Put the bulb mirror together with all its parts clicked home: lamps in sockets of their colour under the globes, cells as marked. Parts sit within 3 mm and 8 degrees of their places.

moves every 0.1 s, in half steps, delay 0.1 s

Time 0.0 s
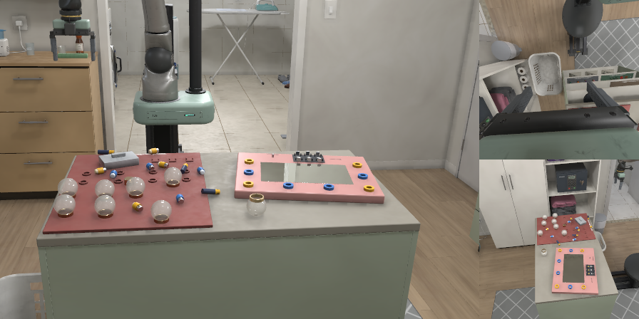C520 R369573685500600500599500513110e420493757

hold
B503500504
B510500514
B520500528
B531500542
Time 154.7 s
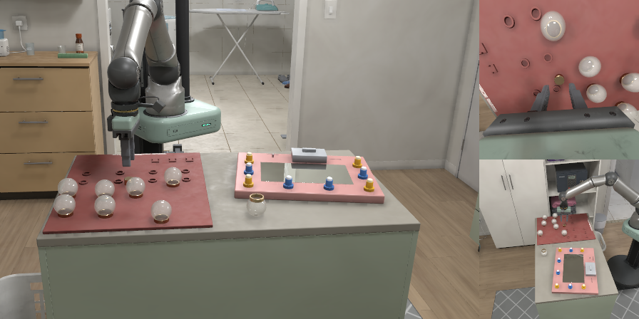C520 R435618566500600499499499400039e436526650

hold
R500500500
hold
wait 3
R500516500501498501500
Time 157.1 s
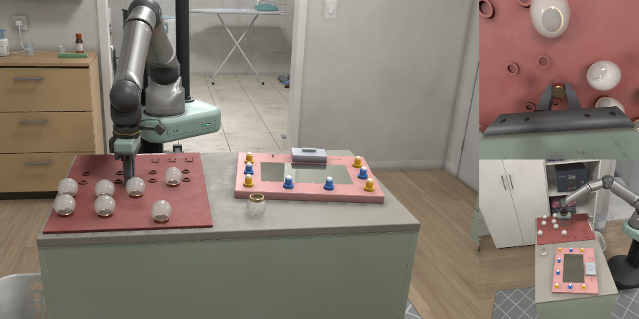C520 R435632566500600500500500400024e436531646

R501468499
R507456501
R519452503
R551456506
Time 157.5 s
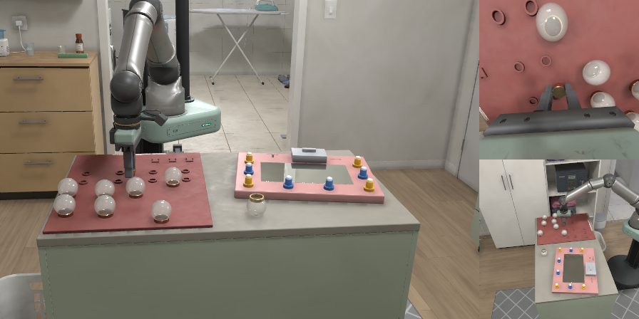C520 R437623566500600500500500400024e437527649

R583466511
R600478518501502501500
R604482522500502500500
R606488527
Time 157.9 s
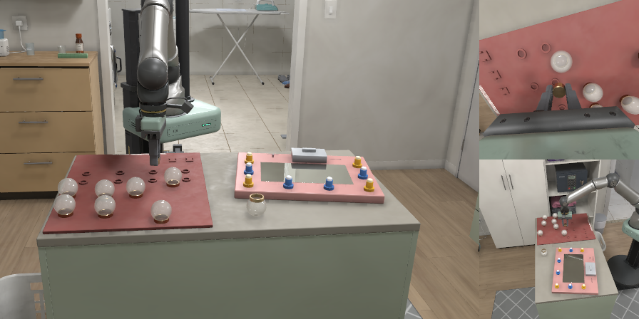C520 R458617570500600500499500400024e447523653

R606490529e539488517
R605492534
R602494540
R602496545501502499500
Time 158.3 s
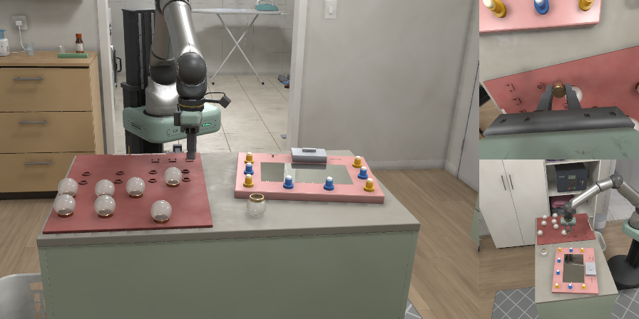C520 R481615578500600500499500400024e456521657

R600496548
R597498551
R594500554
R593502558
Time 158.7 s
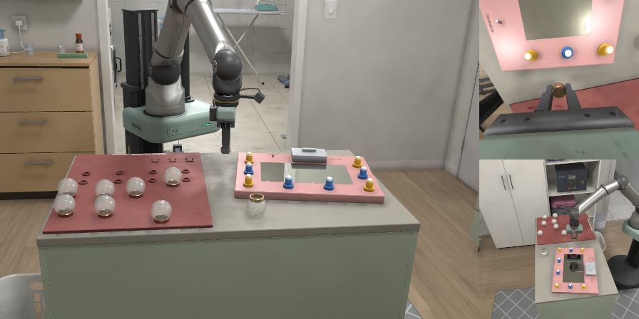C520 R503614589500600500498500400024e466519663

R589504563e534492525
R586506566500502500500e532494527
R582508567e534494528
R574510565e531496526
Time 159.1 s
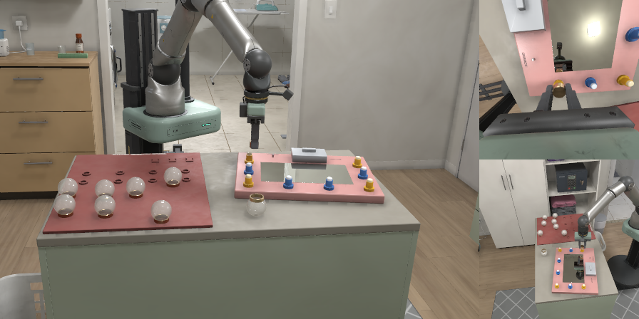C520 R522616604500600500497500400024e474517669

R558512556
R540522539
R525530523
R510528509
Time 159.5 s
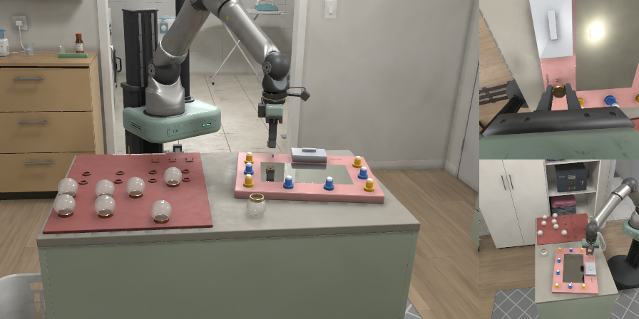C520 R532621613500600500497500400024e479518671

R502518504
R499510499
R499504499
hold
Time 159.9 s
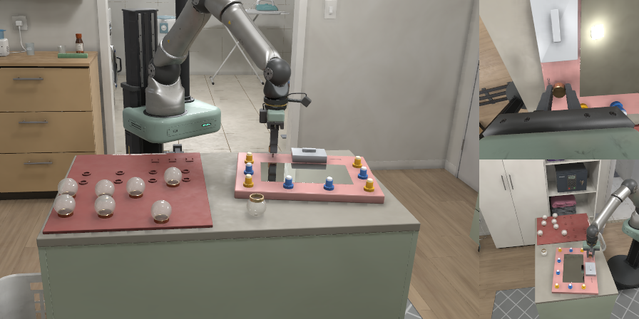C520 R532623613500600500497500400024e480519671

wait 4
R500504500
R501508501
R501512501
R501514499
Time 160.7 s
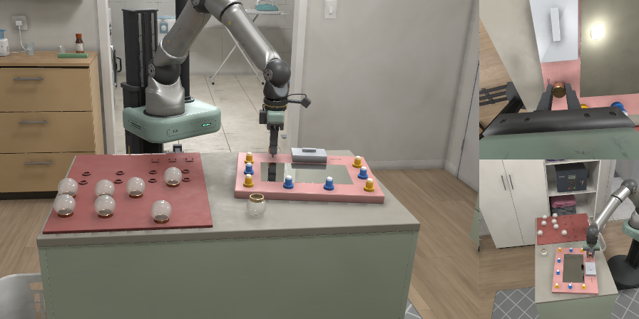C520 R532624613500600500498500400024e480519671

hold
R500504500
hold
hold
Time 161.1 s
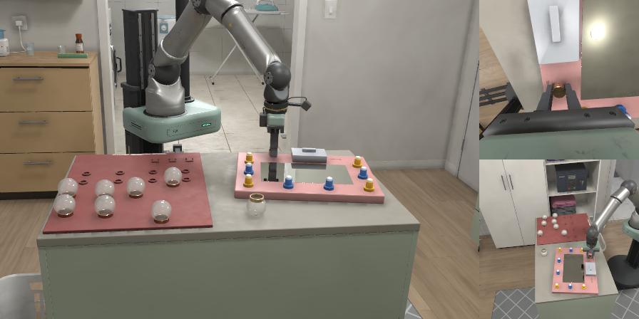C520 R532626613500600500497500400024e481520670

R500508500
R500516500
R500520500
R500522500
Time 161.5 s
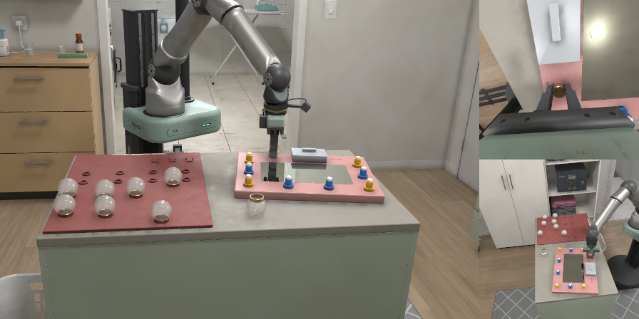C520 R533627613500600500497500400024e481520670

hold
hold
R500506500
R500496500
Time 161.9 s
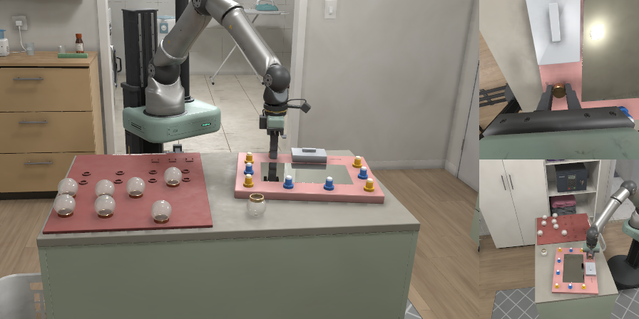C520 R533628613501600500497500400024e481521670

R500494500
R500492500
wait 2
R500494500500500500510
R500494500500500500508
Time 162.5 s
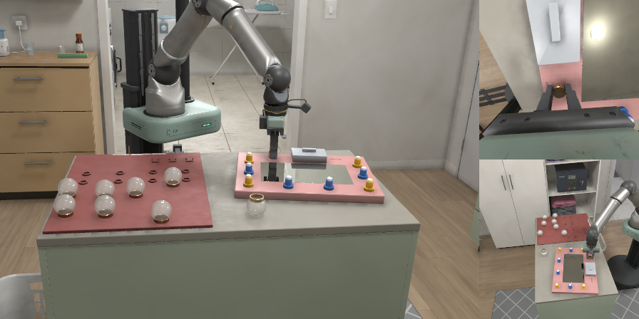C520 R533628613500600500497500400027e481520670

R499498501
R499498501
R499486501
R496470496
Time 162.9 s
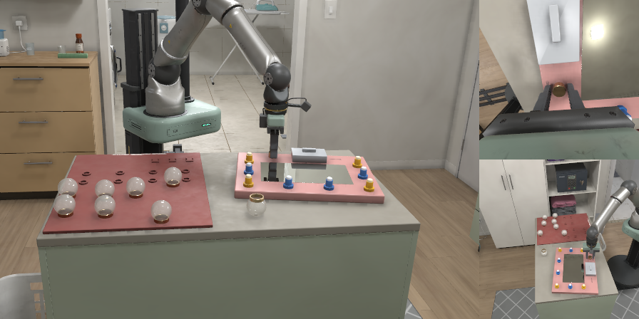C520 R533626613500600500497500400032e481519671

R483456477504504496500
R468448455508508488505
R453454435509510484500
R444466424509510481508e442506457
